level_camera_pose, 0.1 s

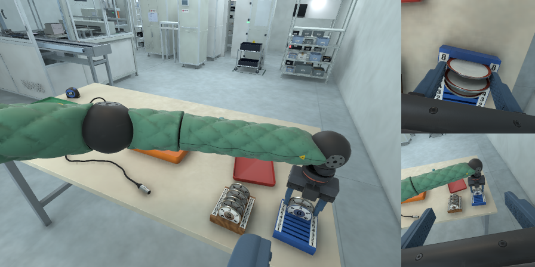R 70 66 0, 41 42 81, 91 -8 -42, 110. L 303 481 373, 2 100 3, 88 0 -48, 68. Camera 1333, 1 54 84, 100 -2 0
R518517250541542581591492458110 L576620343502600503588500452068

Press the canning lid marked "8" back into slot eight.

L576622343502600503588500452062
